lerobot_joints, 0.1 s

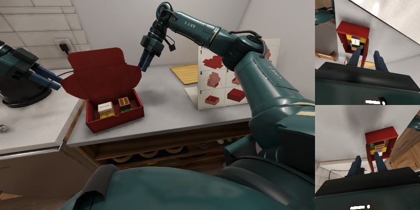R joints 100 37 -83 67 -59 88 -57, 560 -160 1055, -2 54 -84, -100 -1 2, 39. L joints 118 37 -116 69 -36 76 -67, 558 168 1054, -1 -55 -83, 100 1 -1, 39. Torso joints 331. Base. Head -24 44. Camera 104 -33 1263, 66 -29 -69, -41 -91 0
{"right_j1.pos": 99.8, "right_j2.pos": 37.4, "right_j3.pos": -83.2, "right_j4.pos": 66.8, "right_j5.pos": -58.9, "right_j6.pos": 88.1, "right_j7.pos": -57.0, "right_grip.pos": 36, "left_j1.pos": 117.8, "left_j2.pos": 36.9, "left_j3.pos": -116.5, "left_j4.pos": 68.6, "left_j5.pos": -35.6, "left_j6.pos": 76.1, "left_j7.pos": -66.8, "left_grip.pos": 36, "t1.pos": 330.9, "forward.pos": 0.0, "left.pos": 0.0, "turn_left.pos": 0.0, "pan.pos": -23.9, "tilt.pos": 43.9}

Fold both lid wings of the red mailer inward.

{"right_j1.pos": 97.6, "right_j2.pos": 37.6, "right_j3.pos": -83.6, "right_j4.pos": 69.8, "right_j5.pos": -60.2, "right_j6.pos": 84.2, "right_j7.pos": -56.0, "right_grip.pos": 15, "left_j1.pos": 115.9, "left_j2.pos": 36.7, "left_j3.pos": -116.5, "left_j4.pos": 71.0, "left_j5.pos": -36.6, "left_j6.pos": 71.9, "left_j7.pos": -65.8, "left_grip.pos": 16, "t1.pos": 331.0, "forward.pos": 0.0, "left.pos": 0.0, "turn_left.pos": 0.0, "pan.pos": -23.9, "tilt.pos": 43.9}
